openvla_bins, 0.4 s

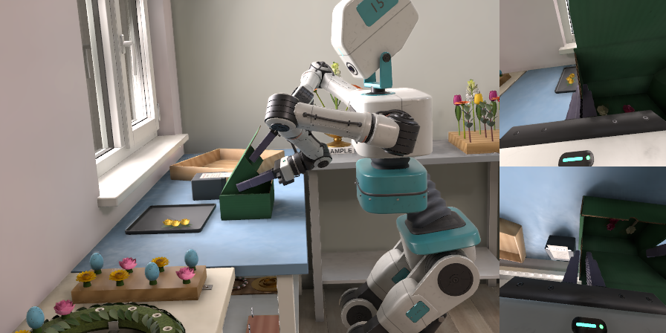R 15 -32 2076, -62 76 22, -12 19 -98, 16. L -26 61 1883, -92 37 14, 6 -22 97, 2. Base. Camera 543, -7 -98 -20

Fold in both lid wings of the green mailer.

134 118 125 131 121 124 152 128 128 128 128 128 128 0 128 128 128
